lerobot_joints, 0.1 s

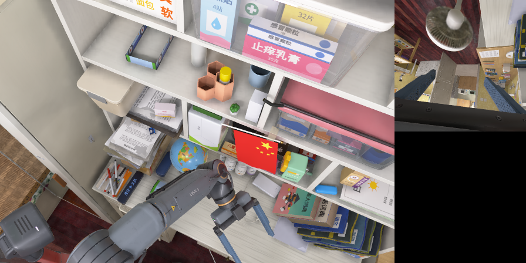R joints -45 20 107 -56 79 -55, 524 190 1220, 45 -70 -55, 83 56 -4, 128. Torso joints 730. Camera 328 41 2314, 4 46 -89, 100 -7 1
{"j1.pos": -44.7, "j2.pos": 19.8, "j3.pos": 107.2, "j4.pos": -56.1, "j5.pos": 78.7, "j6.pos": -55.5, "grip.pos": 100, "t1.pos": 730.1}

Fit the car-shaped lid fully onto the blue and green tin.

{"j1.pos": -45.6, "j2.pos": 18.1, "j3.pos": 109.5, "j4.pos": -49.2, "j5.pos": 73.5, "j6.pos": -51.6, "grip.pos": 100, "t1.pos": 730.1}
